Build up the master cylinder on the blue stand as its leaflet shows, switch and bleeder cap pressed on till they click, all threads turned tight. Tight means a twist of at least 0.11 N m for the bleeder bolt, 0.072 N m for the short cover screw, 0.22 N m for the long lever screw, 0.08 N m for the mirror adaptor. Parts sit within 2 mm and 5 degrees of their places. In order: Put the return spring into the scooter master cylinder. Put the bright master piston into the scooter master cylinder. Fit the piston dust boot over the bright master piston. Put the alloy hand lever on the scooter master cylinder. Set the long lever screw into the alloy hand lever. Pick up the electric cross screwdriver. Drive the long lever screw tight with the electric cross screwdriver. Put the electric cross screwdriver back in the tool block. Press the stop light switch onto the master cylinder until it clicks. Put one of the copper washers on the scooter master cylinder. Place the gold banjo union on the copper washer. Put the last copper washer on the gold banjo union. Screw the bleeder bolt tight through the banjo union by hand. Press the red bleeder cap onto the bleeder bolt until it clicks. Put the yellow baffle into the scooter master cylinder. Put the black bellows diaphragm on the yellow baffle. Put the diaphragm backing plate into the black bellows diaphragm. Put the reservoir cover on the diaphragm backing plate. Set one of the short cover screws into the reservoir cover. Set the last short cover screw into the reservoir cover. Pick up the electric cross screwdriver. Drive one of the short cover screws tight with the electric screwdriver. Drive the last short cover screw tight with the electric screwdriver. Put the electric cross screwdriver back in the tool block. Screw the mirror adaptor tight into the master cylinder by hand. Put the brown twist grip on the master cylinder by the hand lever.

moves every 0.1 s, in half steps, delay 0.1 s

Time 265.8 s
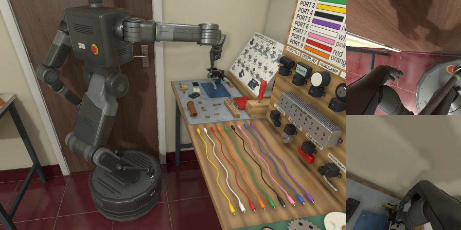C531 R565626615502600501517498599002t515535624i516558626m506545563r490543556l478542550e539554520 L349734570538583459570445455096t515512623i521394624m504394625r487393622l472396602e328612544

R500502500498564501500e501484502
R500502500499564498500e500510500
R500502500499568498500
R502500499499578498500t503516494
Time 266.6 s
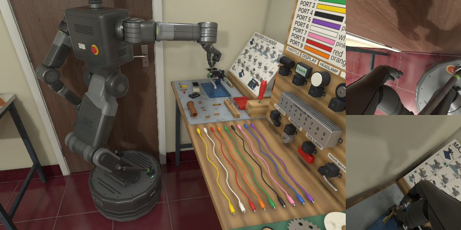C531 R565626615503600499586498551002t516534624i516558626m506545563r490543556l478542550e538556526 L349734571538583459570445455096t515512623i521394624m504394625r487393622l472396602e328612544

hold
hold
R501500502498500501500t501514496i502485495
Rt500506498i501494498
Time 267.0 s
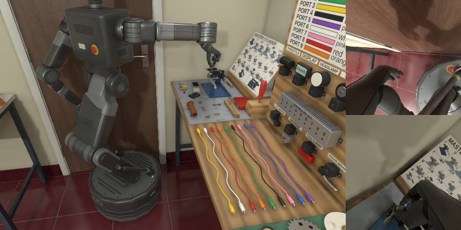C531 R565626615503600499588498548002t516534624i516558626m506545563r490543556l478542550e538556527 L349734570538583459570445455096t515512623i521394624m504394625r487393622l472396602e328612544

Rt500499500i500501500
Rt500499500
Rt500499500i500502500
Rt500498500i500502500
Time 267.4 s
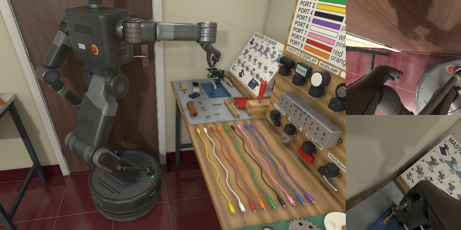C531 R565626614503600499588498548005t516532624i516559626m506545563r490543556l478542550e538556527 L349734570538583459570445454096t515512623i521394624m504394625r487393622l472396602e328612544

Rt500498500i500503500
hold
Ri499503500m500499504r500499504l500499503
Rr500499503
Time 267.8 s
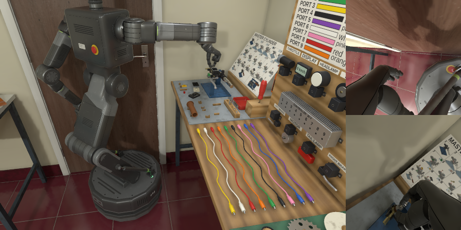C531 R565626614503600499588498548008t516530624i516562626m506545563r490543556l478542550e538556527 L349734570538583459570445454096t515512623i521394624m504394625r487393622l472396602e328612544

Rt499500500m500499508r500498507l501498506
Rm500500505r500499504l501499503
Rm500501504
Rm500500502r500500502l500500502
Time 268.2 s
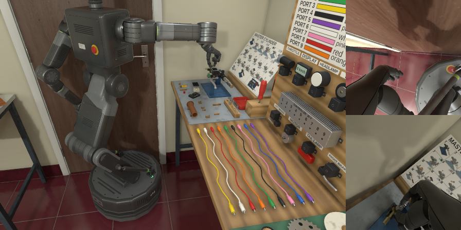C531 R565626614503600499588498548009t515530624i515564626m506544571r490541562l478540556e538556527 L349734570538583459570445455096t515512623i521394624m504394625r487393622l472396602e328612544

Rm500500502
Rm500500502r500500502
Rm500500502r500500502l501500502
Rm500500502
R499500503
Rr500500501
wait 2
R491498513
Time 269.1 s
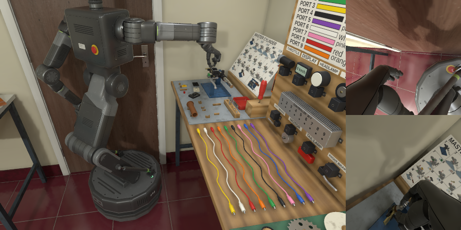C531 R565626615503600499588498548009t515530624i515564626m506544574r490541566l479540559e538556527 L349734570538583459570445455096t515512623i521394624m504394625r487393622l472396602e328612544

R483496524
R478498518
R482498500
R496500475
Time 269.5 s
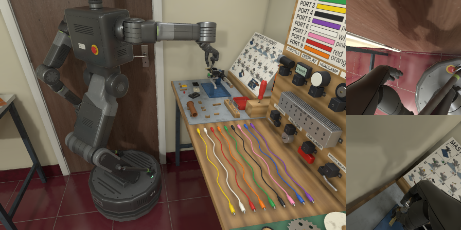C531 R561626617503600499588498548009t515530624i515564626m506544574r490541566l479540559e538556529 L349734571538583459570445455096t515512623i521394624m504394625r487393622l472396602e328612544

R517500462
R535500476i500498499
R541502497e499494503
R518498531
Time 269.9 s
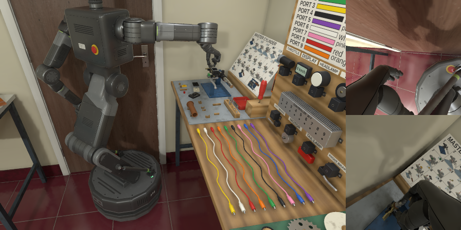C531 R566626613503600499588498548009t515530624i515564625m506544574r490541566l479540559e538556526 L349734570538583459570445454096t515512623i521394624m504394625r487393622l472396602e328612544

R491500545
R466500530
R460500504t505504500
R483498470
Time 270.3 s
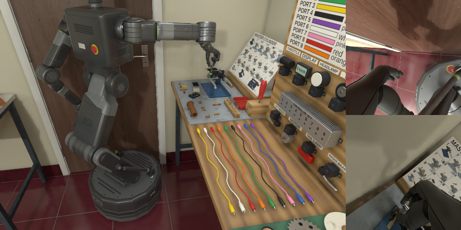C531 R562626617503600498588498548009t514530624i515563625m506544574r490541566l479540559e537556530 L349734571538583459570445455096t515512623i521394624m504394625r487393622l472396602e328612544

R511500459t501501500
R534500474
R540502496
R517500530
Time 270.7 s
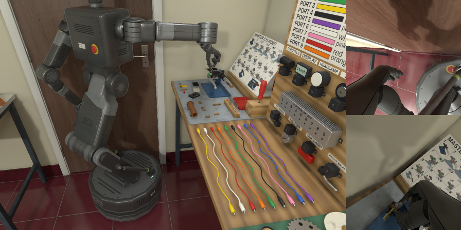C531 R566626613503600499588498548008t515531624i515564625m506544574r490541566l479540559e538556526 L349734570538583459570445454096t515512623i521394624m504394625r487393622l472396602e328612544

R488500544e495498543
R466500530500500500500
R462500505
R484500472
